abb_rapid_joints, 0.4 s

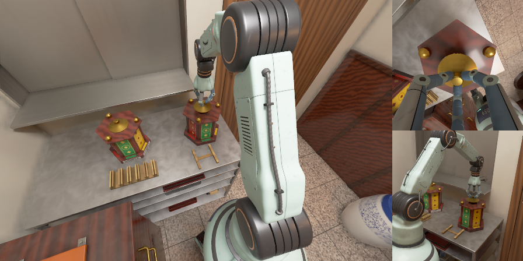R joints 21 29 89 2 58 147, 503 -194 243, 0 0 -100, -98 -18 0, 18, tips 0 -17 145, 14 8 145, -15 8 145. Torso joints 310. Base. Head -34 51. Camera 32 167 756, 52 -35 -78, -56 -83 0
MoveAbsJ [21.2,28.8,88.9,2.4,57.6,147.0], vmax, fine, tool0;
g_MoveTo 17.6;
Set_thumb [0.0,-17.4,144.7];
Set_index [14.3,7.7,144.6];
Set_middle [-14.7,8.2,144.7];
Set_torso [309.8];
Set_base [0.0,0.0,0.0];
Set_head [-34.2,51.5];

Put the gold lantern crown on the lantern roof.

MoveAbsJ [21.3,29.0,89.0,2.2,57.1,147.0], vmax, fine, tool0;
g_MoveTo 2.8;
Set_thumb [0.0,-5.5,139.0];
Set_index [-1.7,-0.6,135.1];
Set_middle [1.7,-0.9,135.0];
Set_base [-0.1,0.0,0.0];
Set_head [-34.0,51.5];
